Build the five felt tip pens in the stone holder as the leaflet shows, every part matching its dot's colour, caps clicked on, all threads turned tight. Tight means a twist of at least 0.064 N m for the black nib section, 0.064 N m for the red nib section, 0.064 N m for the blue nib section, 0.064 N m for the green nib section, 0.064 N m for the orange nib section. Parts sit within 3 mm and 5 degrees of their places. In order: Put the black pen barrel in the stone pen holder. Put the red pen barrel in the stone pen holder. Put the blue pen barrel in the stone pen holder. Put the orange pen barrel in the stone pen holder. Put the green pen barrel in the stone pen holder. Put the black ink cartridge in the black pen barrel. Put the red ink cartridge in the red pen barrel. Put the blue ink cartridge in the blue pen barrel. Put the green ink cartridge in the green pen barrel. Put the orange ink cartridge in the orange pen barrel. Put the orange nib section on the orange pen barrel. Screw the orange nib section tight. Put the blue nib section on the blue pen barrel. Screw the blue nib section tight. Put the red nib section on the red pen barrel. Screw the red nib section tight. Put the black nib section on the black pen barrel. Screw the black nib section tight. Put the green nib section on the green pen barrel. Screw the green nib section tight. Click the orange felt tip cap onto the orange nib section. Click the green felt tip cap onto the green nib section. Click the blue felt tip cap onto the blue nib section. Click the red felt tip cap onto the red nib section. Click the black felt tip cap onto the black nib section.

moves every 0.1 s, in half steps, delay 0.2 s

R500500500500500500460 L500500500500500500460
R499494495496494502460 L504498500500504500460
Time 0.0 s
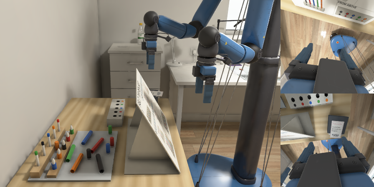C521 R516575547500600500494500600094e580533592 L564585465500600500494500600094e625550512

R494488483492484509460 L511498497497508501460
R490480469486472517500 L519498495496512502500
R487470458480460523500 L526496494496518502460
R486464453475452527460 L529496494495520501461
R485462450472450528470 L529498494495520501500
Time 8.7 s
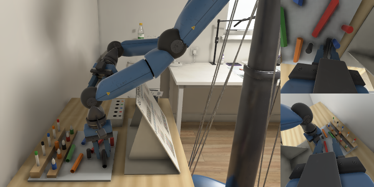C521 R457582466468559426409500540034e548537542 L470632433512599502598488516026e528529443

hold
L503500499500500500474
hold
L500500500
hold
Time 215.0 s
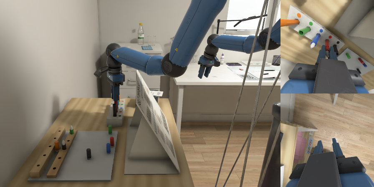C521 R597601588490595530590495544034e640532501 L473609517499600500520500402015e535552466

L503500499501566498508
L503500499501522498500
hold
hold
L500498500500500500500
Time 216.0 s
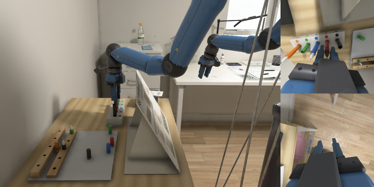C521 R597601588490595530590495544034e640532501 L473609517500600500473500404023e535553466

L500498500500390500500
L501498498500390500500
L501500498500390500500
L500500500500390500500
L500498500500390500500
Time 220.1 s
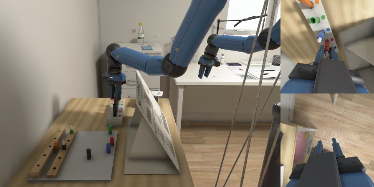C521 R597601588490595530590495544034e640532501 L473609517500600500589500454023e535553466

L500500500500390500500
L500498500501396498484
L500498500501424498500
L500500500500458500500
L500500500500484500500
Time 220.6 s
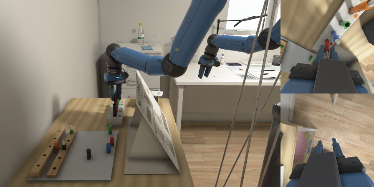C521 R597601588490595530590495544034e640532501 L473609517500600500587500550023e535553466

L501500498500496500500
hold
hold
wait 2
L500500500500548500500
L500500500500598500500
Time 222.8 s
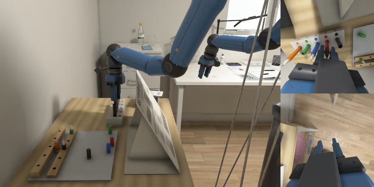C521 R597601588490595530590495543034e640532501 L474609516499600500459500409023e536553466

L498500499501492498500
L500500500501454498500
L500498500500412500500
L500498500500392500500
L501500498500390500500
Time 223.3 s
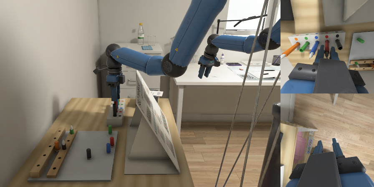C521 R597601588490595530590495544034e640532501 L473609517500600500493500400023e535553466

L501500498498390499500
L500500500498390499500
L499498502500390500500
L500498500500390500500
L501500498500390500500
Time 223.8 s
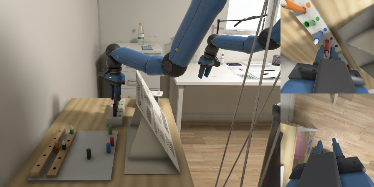C521 R597601588490595530590495544034e640532501 L473609516500600500577500436023e535552466

L501500498500390500500
L500500500500390500500
L500500500500394500484
L500498500500426500500
L500498500500460500500
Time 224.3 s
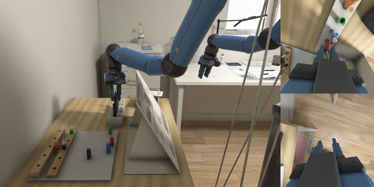C521 R597601588490595530590495544034e640532501 L473609516500600500590500544023e535553466

L500500500498482499500
hold
hold
hold
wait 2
L501500498500550500500
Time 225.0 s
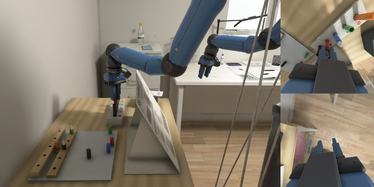C521 R597601588490595530590495544034e640532501 L473609517500600500580500561015e535552466

L501500498500598500500
L500500500500612500500
L502500501500614500500
L502500501500614500500
L502500501501614498500
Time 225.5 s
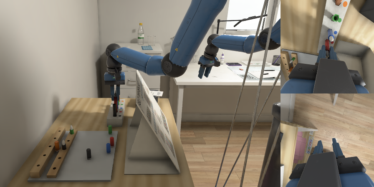C521 R597601588490595530590495544034e640532501 L473609516500600500599500485015e535552466

L502500501501616498500
L503500499501616498500
L503500499501614498500
L503500499501614498500
L503500499501616498500
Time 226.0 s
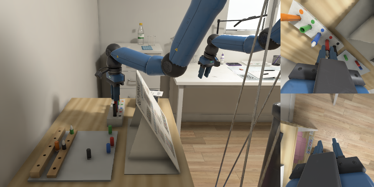C521 R597601588490595530590495544034e640532501 L473609516500600500531500405015e535552466

L503500499501608498510
L503500499501566498508
hold
hold
L500498500500492500500
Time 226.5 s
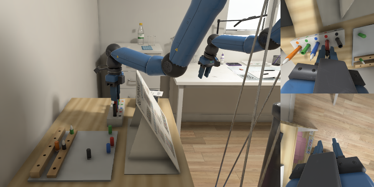C521 R597601588490595530590495543034e640532501 L473609517500600500459500409023e535553466

L500498500500454500500
L500500500500412500500
L500500500500392500500
L500500500500390500500
L501500498500390500500
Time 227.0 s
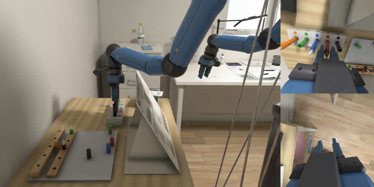C521 R597601588490595530590495544034e640532501 L473609517500600500504500400023e535553466

L501498498498390499500
L500498500500390500500
L500500500500390500500
L500500500500388500500
L500498500500390500500
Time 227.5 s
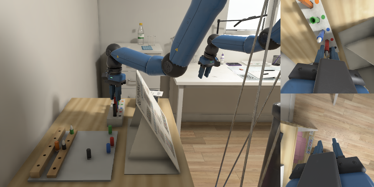C521 R597601588490595530590495544034e640532501 L473609516500600500589500454023e535553466

L500498500500390500500
L501500498500396500484
L500500500500426500500
L500500500500460500500
L500500500500482500500
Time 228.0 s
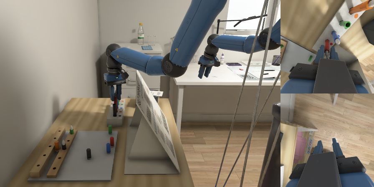C521 R597601588490595530590495544034e640532501 L473609516500600500584500554023e535553466

hold
hold
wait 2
L500500500500550500500
L500500500500598500500
L500500500500612500500
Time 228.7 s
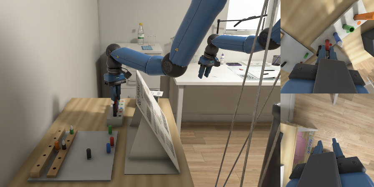C521 R597601588490595530590495544034e640532501 L473609517500600500583500556015e535553466

L502500501500614500500
L502500501500616500500
L503500499501614498500
L503500499501614498500
L503500499501616498500
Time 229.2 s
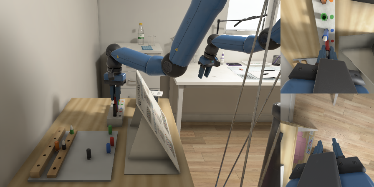C521 R597601588490595530590495544034e640532501 L473609516499600500588500453015e535553466

L503500499501614498500
L503500499501614498500
L503500499500614500500
L503500499498608499510
L503500499499566497508
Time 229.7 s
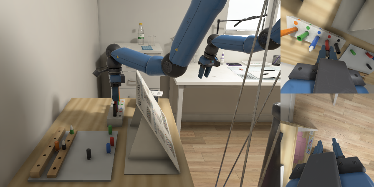C521 R597601588490595530590495544034e640532501 L473609517499600500499500400015e535553466

L503500499501522498500
hold
L500498500500492500500
L500498500498454499500
L500500500499414497500
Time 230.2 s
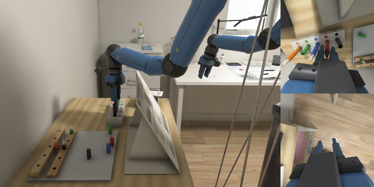C521 R597601588490595530590495543034e640532501 L473609517500600500460500408023e535553466

L500500500500396500500
L501498498500394500500
L501498498500394500500
L500500500500394500500
L500500500500394500500
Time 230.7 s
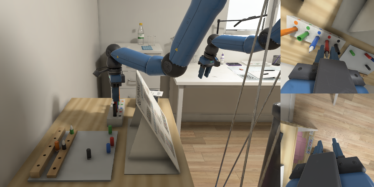C521 R597601588490595530590495544034e640532501 L473609517500600500532500405023e535553466

L500498500500398500484
L500500500500426500500
L500500500500460500500
L501500498500484500500
hold
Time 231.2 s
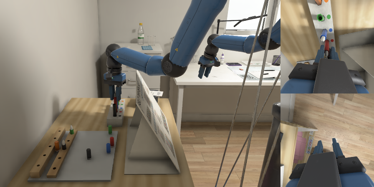C521 R597601588490595530590495544034e640532501 L473609517500600500596500471016e535553466

hold
L500498500
hold
hold
hold
L500500500500548500500
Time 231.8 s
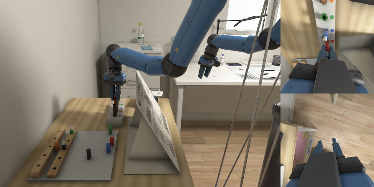C521 R597601588490595530590495544034e640532501 L473609516500600500597500475015e535553466

L500500500500596500500
L501500498500612500500
L503500499500612500500
L502500501500612500500
L503500499500614500500
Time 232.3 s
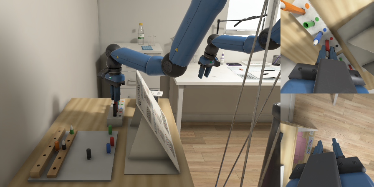C521 R597601588490595530590495544034e640532501 L473609517500600500550500414015e535552466

L501500498500614500500
L501500498500606500500
L500500500500568500500
hold
hold
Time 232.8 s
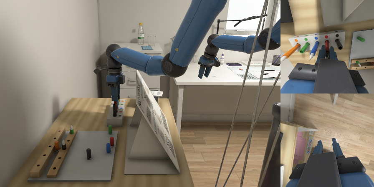C521 R597601588490595530590495544034e640532501 L473609516500600500461500408015e535553466

hold
L500500500500502500511
hold
hold
hold
hold
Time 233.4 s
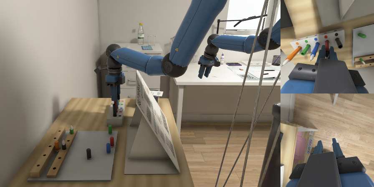C521 R597601588490595530590495544034e640532501 L473609517500600500459500409023e535553466

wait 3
L500480500500500500508
L500460500
L500452500
L499452497500498500500
L496456494498492499500
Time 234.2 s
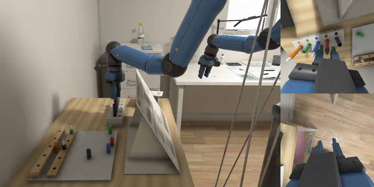C521 R597601588490595530590495544034e640532501 L473605517500600500459500409032e535552466

L490462488496484498500
L479474479495466497500
L469486469493450496500
L464496460491440496500
L463500457490436497500
